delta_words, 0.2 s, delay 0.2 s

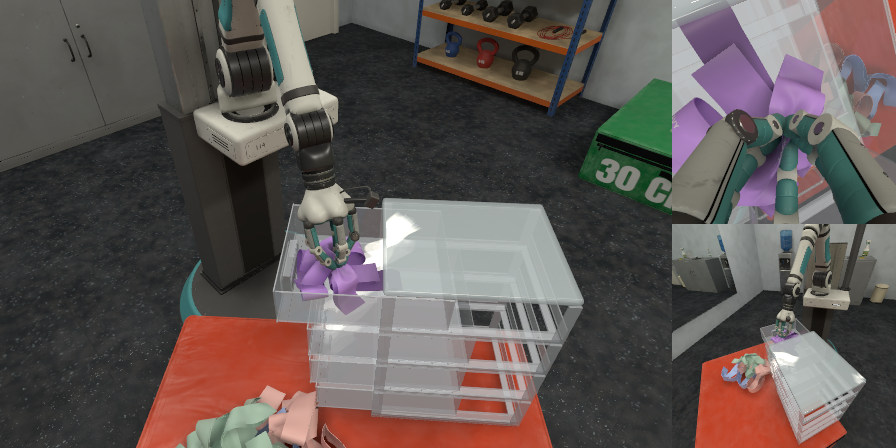R 0 626 625, 19 91 -37, -97 13 -20, 8, tips 0 -9 146, 7 -1 146, 9 9 147, -6 14 145, -9 -3 147. Camera 1464, 0 65 76, 100 0 0

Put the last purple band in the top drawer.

R right 0 tipaway 0 open 44t500462501i534488501m518528500r480522501l466489501
